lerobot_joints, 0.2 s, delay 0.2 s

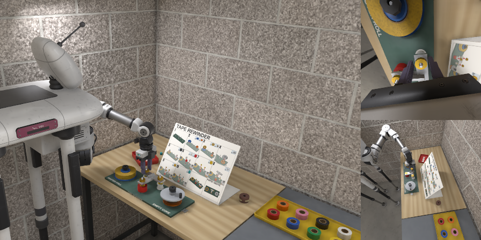R joints -63 108 98 129 81 73 -162, 616 -5 84, 0 0 -100, 99 15 0, 38. Torso joints 643. Base. Camera -472 -1221 996, 69 63 -36, 68 -73 3
{"j1.pos": -62.7, "j2.pos": 107.6, "j3.pos": 98.0, "j4.pos": 128.7, "j5.pos": 80.9, "j6.pos": 72.7, "j7.pos": -161.8, "grip.pos": 35, "t1.pos": 642.8, "forward.pos": 0.0, "left.pos": 0.0, "turn_left.pos": 0.0}

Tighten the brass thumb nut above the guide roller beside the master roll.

{"j1.pos": -62.6, "j2.pos": 108.0, "j3.pos": 98.0, "j4.pos": 128.9, "j5.pos": 80.9, "j6.pos": 72.4, "j7.pos": -165.4, "grip.pos": 0, "t1.pos": 642.8, "forward.pos": 0.0, "left.pos": 0.0, "turn_left.pos": 0.0}
